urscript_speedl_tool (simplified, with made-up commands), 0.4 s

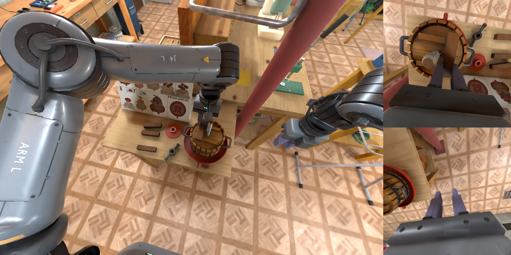R 331 440 163, 0 100 0, 97 0 -24, 26. L 50 471 265, -7 98 -19, -96 -1 29, 22. Base. Camera 644, 0 89 46, 100 0 0

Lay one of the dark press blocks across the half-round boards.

right: speedl(in_tool([0.000, 0.000, 0.000, 0.00, 0.00, 0.00]), a=5)
right: rq_move(184)
left: speedl(in_tool([-0.001, 0.000, 0.002, 0.00, 0.00, 0.00]), a=5)
left: rq_move(166)
set_base([0.000, 0.000, 0.000])
